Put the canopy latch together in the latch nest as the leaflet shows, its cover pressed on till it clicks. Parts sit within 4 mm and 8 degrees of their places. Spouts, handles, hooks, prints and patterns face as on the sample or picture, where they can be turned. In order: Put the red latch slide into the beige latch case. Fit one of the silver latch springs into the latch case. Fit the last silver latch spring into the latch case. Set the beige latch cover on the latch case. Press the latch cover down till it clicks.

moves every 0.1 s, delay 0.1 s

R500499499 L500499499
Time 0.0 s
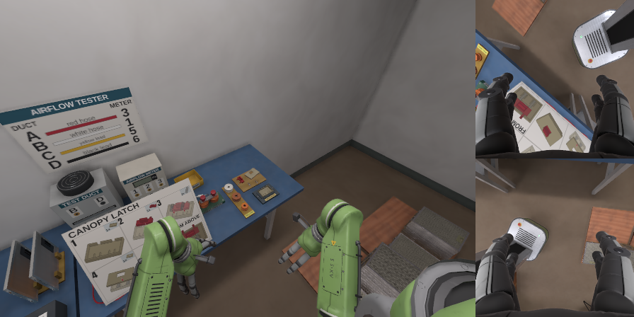C541 R553669324480597511574507567126t518426647i518574647m482574647r482426647e546634248 L471669312521597511473516405126t518574647i518426647m482426647r482574647e450636234

hold
Re501506502 Le500499500
R500500499
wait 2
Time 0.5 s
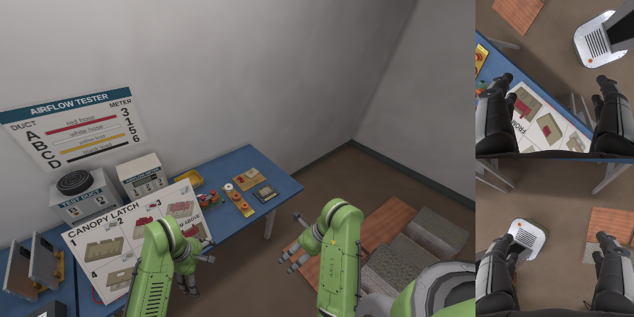C541 R553668324481597511574507567126t518426647i518574647m482574647r482426647e546635248 L471668312521597511473516405126t518574647i518426647m482426647r482574647e450635234

hold
B501500499
B505499494
B513498485
B522497475
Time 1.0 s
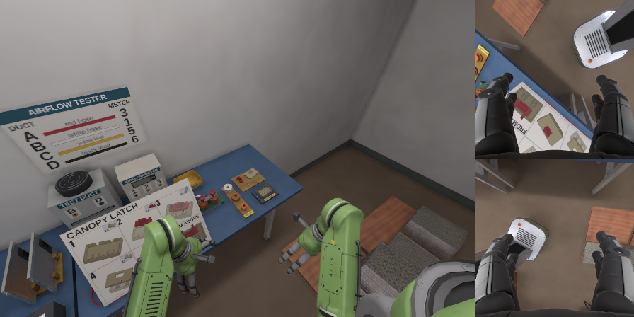C540 R553668325481597511574507567126t518426647i518574647m482574647r482426647e546635250 L471668313521597511473517405126t518574647i518426647m482426647r482574647e450635236

B531496466
B538494457
B546493449
B551491442
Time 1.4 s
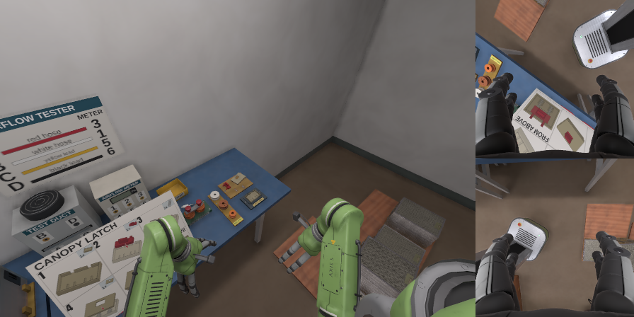C540 R553668325481597511574507567126t518426647i518574647m482574647r482426647e546635248 L471668313521597511473517405126t518574647i518426647m482426647r482574647e450635232

B555490438
L501500500 B558489433
B561489431
B562489429
